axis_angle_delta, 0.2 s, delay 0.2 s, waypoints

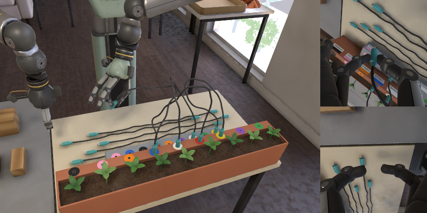R 450 -362 88, 5 0 -100, -100 -2 -5, 24, tips 0 -22 129, 23 103 129, 0 20 131, -23 102 129. L 501 -145 164, 36 -33 -87, -31 84 -44, 7, tips 0 13 144, 23 -79 145, 0 -11 145, -23 -77 145. Base. Camera 1162 -278 711, -70 32 -64, 36 93 7

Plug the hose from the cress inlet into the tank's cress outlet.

right position: -0.1 -0.1 -0.3; rotation: -0.29 0.89 -0.34 2.9; gripper: 2.4; thumb: 0.0 0.0 0.0; index: 0.0 0.0 0.0; middle: 0.0 0.1 0.0; ring: 0.0 -0.1 0.0
left position: 0.0 0.3 -1.2; rotation: 0.79 -0.34 -0.52 12.6; gripper: 0.0; thumb: 0.0 -2.6 -1.5; index: 0.0 0.0 0.0; middle: 0.0 4.0 -2.8; ring: 0.0 0.0 0.0
base: 0.0 0.0 0.0
